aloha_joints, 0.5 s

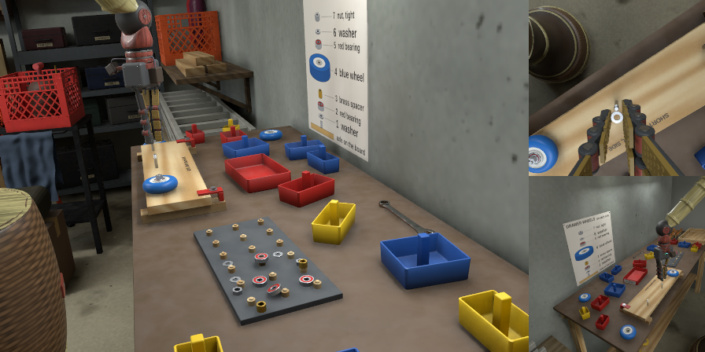R joints -30 2 31 102 0 44 69, 454 247 124, 0 0 -100, 63 78 0, 15. Torso joints 210. Base. Camera 274 -959 387, 35 88 -31, 92 -39 -7
[-0.527, 0.040, 0.540, 1.783, -0.002, 0.776, 1.205, 0.11, 0.210, 0.000, 0.000, 0.000]

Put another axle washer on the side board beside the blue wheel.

[-0.525, 0.068, 0.569, 1.784, -0.002, 0.717, 1.204, 0.09, 0.210, 0.000, 0.000, 0.000]
